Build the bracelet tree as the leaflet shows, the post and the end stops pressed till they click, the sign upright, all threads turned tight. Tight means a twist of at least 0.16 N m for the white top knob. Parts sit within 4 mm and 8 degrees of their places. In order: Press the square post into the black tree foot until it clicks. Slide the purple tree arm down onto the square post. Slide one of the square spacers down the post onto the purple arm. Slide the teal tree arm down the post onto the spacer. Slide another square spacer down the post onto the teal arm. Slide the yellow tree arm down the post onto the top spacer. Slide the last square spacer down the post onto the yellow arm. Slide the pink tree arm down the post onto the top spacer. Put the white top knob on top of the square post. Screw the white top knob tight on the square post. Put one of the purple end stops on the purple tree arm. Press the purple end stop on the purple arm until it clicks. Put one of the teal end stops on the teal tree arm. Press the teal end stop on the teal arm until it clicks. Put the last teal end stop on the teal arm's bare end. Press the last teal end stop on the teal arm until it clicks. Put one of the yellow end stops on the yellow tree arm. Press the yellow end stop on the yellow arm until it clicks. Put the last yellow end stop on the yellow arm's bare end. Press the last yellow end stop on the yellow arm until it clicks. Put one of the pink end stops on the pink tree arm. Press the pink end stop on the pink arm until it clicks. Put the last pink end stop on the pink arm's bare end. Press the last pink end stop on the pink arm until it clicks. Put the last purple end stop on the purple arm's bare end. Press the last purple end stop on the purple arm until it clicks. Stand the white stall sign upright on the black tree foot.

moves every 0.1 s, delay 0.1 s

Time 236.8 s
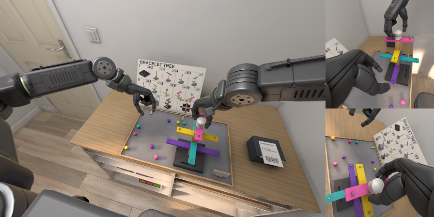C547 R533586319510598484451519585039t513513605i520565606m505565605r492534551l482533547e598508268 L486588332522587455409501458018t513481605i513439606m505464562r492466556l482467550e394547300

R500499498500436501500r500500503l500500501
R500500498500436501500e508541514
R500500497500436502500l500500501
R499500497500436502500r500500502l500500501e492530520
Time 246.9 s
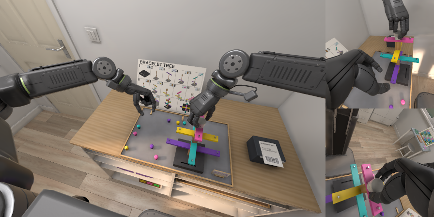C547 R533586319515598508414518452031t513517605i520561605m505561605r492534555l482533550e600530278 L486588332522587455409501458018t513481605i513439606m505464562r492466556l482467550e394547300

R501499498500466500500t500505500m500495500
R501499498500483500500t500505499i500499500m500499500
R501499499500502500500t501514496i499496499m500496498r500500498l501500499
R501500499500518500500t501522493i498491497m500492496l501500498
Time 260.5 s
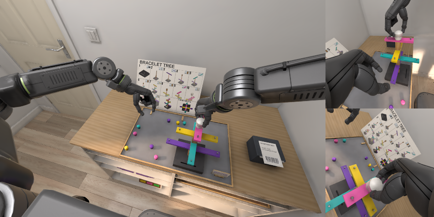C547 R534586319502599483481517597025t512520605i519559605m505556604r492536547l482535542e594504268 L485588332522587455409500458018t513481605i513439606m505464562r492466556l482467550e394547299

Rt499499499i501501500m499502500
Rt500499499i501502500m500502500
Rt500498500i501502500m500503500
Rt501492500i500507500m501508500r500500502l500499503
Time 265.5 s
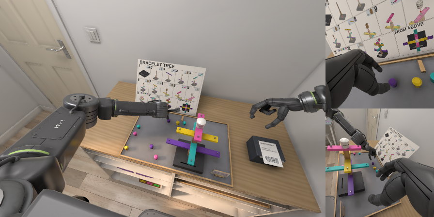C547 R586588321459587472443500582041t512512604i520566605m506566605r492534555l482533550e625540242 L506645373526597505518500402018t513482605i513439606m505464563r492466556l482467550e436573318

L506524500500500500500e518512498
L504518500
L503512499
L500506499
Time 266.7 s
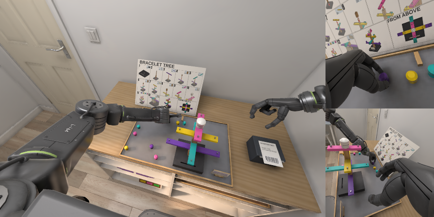C547 R586588321459587472443500582041t512512604i520566605m506566605r492534555l482533550e625540242 L508655374525597505518500402009t513476605i513445606m505464563r492466556l482467550e441578317

Lt500494498i500507498m500500499r500500499l500500499
Lt501489496i502510496m500500497r500500497l500500498
Lt501488497i502510497l501500498
Li502511497m500500497l501500498
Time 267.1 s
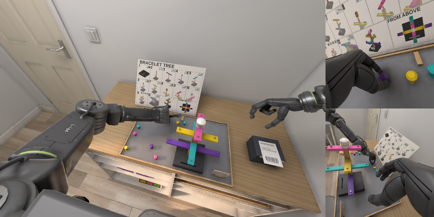C547 R586588321459587472443500582041t512512604i520566605m506566605r492534555l482533550e625540242 L508655374525597505518500402007t513475604i513447605m505464561r492466555l482467549e441578317

Lm500500497r500500498l501500498
Lr500500498
Lm500500497r500500498l500500498
hold
Lm500500497r500500498l500500498
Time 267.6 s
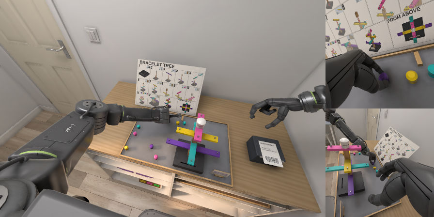C547 R586588321459587472443500582041t512512604i520566605m506566605r492534555l482533550e625540242 L508655374525597505518500402007t513475604i514447606m506463556r492466551l482467546e441578317

L499496500
L500491500
L498482497501502498500m500499498r500499498l500499498
L494473489502506496500
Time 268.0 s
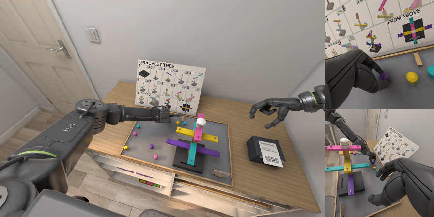C547 R586588321459587472443500582041t512512604i520566605m506566605r492534555l482533550e625540242 L508653373526597505518500402007t513475604i514447606m506463554r492466549l482467544e440577317

L490469476504513494500
L487472462506521492500e448485492
L488473451507530492500r499499499l500499500e446483489
L492470446506536495500
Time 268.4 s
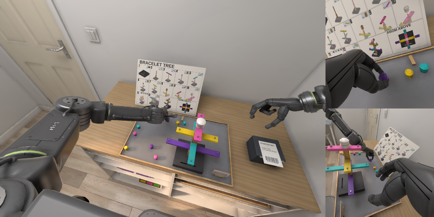C547 R586588320459587472443500582041t512512604i520566605m506566605r492534555l482533550e625540242 L506645366532594505503505400007t513475604i514447606m506462553r492465548l482466543e430574316

L497465445504539498500
R499500499 L500462446503540502500
L502461446501538505500
L502462446499535507500e490450504
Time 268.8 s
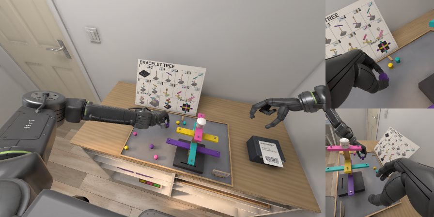C547 R586588321459587472443500582041t512512604i520566605m506566605r492534555l482533550e625540242 L505633348534594496461510409007t513475604i514447606m506462553r491465547l482465543e415566313

L502468448497530508500
L501476454496524509500
L502488463496517508500
L504500475497510505500
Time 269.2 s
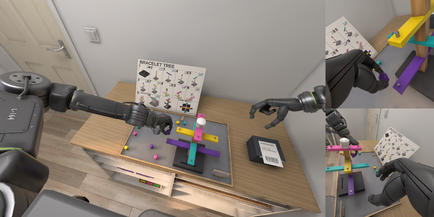C547 R586588321459587472443500582041t512512604i520566605m506566605r492534555l482533550e625540242 L506623331521597484432503427007t513475604i514447606m506462553r491465547l482465543e412549314

L504507485498505503500
hold
hold
L500500498499501500500
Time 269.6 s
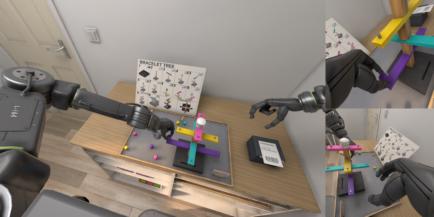C547 R586588321459587472443500582041t512512604i520566605m506566605r492534555l482533550e625540242 L507625327518597482429500430007t513475604i514447606m506462553r491465547l482465543e414549315

hold
hold
hold
hold
L499500499501500499500
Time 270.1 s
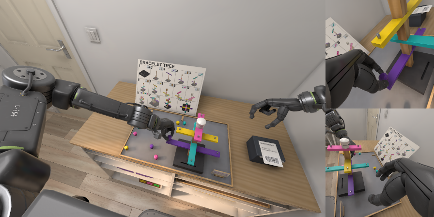C547 R586588321459587472443500582041t512512604i520566605m506566605r492534555l482533550e625540242 L507625327518597481428500431007t513475604i514447606m506462553r491465547l482465543e415549316

L499501499
L499503499502500498500
L499504499502500498500
L499506499
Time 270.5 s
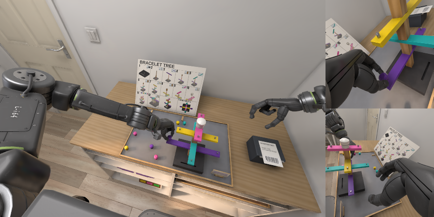C547 R586588321459587472443500582041t512512604i520566605m506566605r492534555l482533550e625540242 L507626327519597483428502431007t513475604i514447606m506462553r491465547l482465543e414551315

L499506499
L499506499
L499505499
L499504499
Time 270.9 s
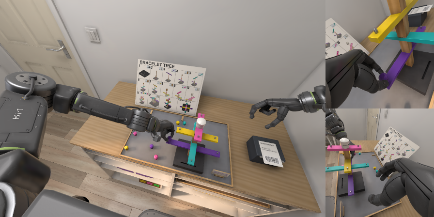C547 R586588321459587472443500582041t512512604i520566605m506566605r492534555l482533550e625540242 L507628327520597483428503431007t513475604i514447606m506462553r491465547l482465543e414553315

L499503500
hold
hold
hold
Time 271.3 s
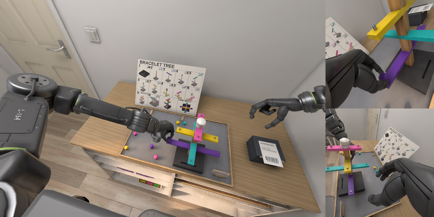C547 R586588321459587472443500582041t512512604i520566605m506566605r492534555l482533550e625540242 L507629327520597483428503431007t513475604i514447606m506462553r491465547l482465543e414553315

Lt502492498i501508497
L499499499t500497499i500503499
L499498499t500501500i500499500
L500496498i500499500
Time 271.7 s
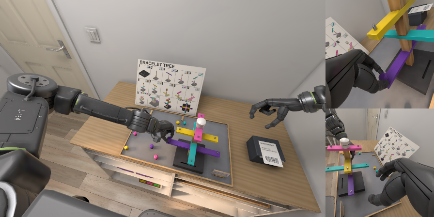C547 R586588321459587472443500582041t512512604i520566605m506566605r492534555l482533550e625540242 L507629327520597483428503431008t513475604i513446606m506462553r491465547l482465543e414553315

L500494498t500502500i500498500
L500492498t500502500i500498500
L500492499t500497500i500504500m500501510r500502508l501502507
L500492499t500495500i500506500
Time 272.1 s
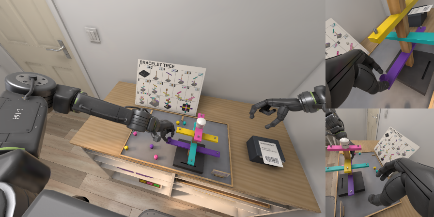C547 R586588321459587472443500582041t512512604i520566605m506566605r492534555l482533550e625540242 L507627327520597483428503431011t513477604i513445606m506463555r491465549l482466544e414552315

L500493499i500506500
L499494499t499495500i500507500l500500502
L499496499t500496500i501506500
L499498499t500496500i501507499e502497501
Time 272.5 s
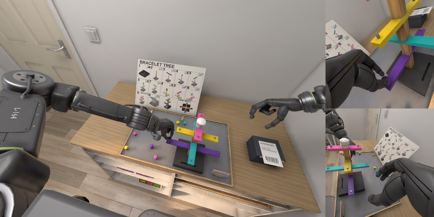C547 R586588321459587472443500582041t512512604i520566605m506566605r492534555l482533550e625540242 L507625327520597483428503431000t513471605i513453606m506463562r491467555l482467550e413551315

L499500499t500495500e502499501
L500502499t500495500e502501501
L500504499t500495500e501502501
L500505499t500497499i500503499e502504501
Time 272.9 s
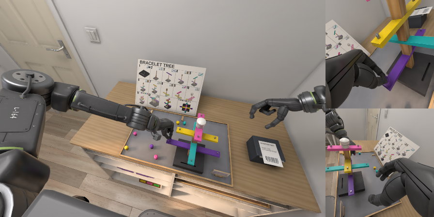C547 R586588321459587472443500582041t512512604i520566605m506566605r492534555l482533550e625540242 L507625327520597483428503431000t513467605i514457605m506463562r491467555l482467550e413551315

L499506499t500493497i501508497m500500498r500500499l500500499e502503501
L499506499t500495498i501506498m500500497r500500498l500500498e503504501
L499508499t501492497i502509497r500500497e502504501
L499509499m500500497l501500498
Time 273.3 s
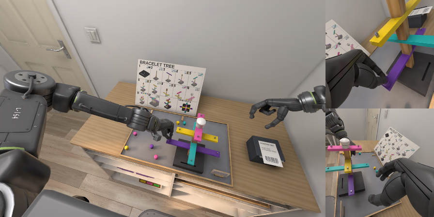C547 R586588321459587472443500582041t512512604i520566605m506566605r492534555l482533550e625540242 L507626327520597483428503431000t513467605i514457605m506463560r491467554l482467549e414551315

L499499500500500500500m500500497r500500498l501500498
L500499499r500499498
hold
Lm500500499l500499499
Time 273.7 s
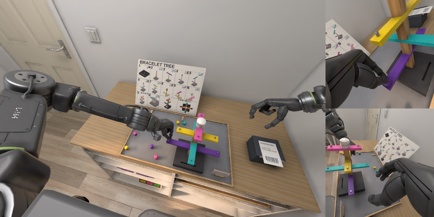C547 R586588321459587472443500582041t512512604i520566605m506566605r492534555l482533550e625540242 L507626327520597483428503431000t513467604i515458605m506463557r491466551l482467547e414551315

Lr500499499
Ll500499499
L498498499t500494498i500505498m500500499r500499499
L496494498t500495499i499504499
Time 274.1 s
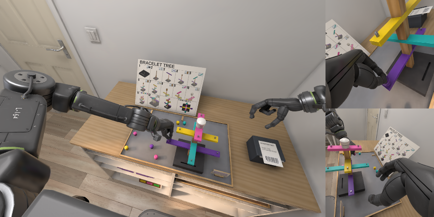C547 R586588321459587472443500582041t512512604i520566605m506566605r492534555l482533550e625540242 L507626327520597483428503431000t513467604i515458605m506463556r491465550l482466546e414551315

L495490503500498500500t500496499i500503499m500500501
L498485515500496500500t500503500i499496501m500500503r500500502l500500501
L504489530500492500500t500512500i499485501m500500505r500502503l501501503
L516501544500487500500t500515500i498481501m500500505r500501502l500501502
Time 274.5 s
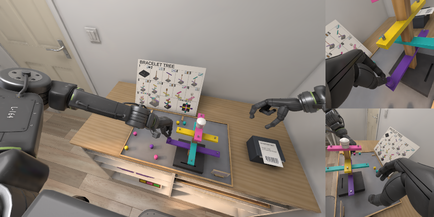C547 R586588321459587472443500582041t512512604i520566605m506566605r492534555l482533550e625540242 L507623329521597484430503429000t512468605i514456606m506463558r492465551l482466546e413549315

L526515553499483501500i499485499r500500502e539512517
L533525559499480501500r500500502l500500501e551519519
L536529562499478501500e558523517
L536529563500478500500r500500502l500500501e560525513
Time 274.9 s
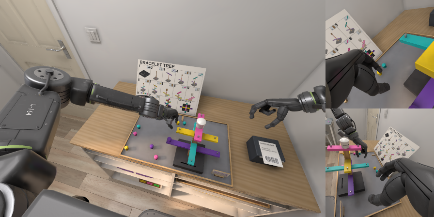C547 R586588321459587472443500582041t512512604i520566605m506566605r492534555l482533550e625540242 L515628347522597486444501417018t512482605i513439605m506463562r492466554l482467548e423551319

L534528559501479500500l500500501
L530527551501483500500i500501500r500500501
L524526537501487500500
L516523520501492500500
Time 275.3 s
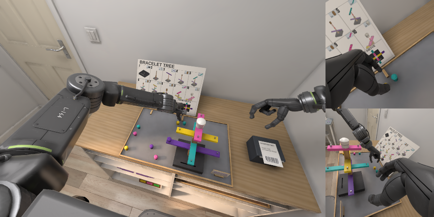C547 R586588320459587472443500582041t512512604i520566605m506566605r492534555l482533550e625540241 L526637366524597490463499407019t512483605i513439605m506463562r492466555l482467549e442559323

L508518506
L502511499l501500501
L499506498501499500500
hold
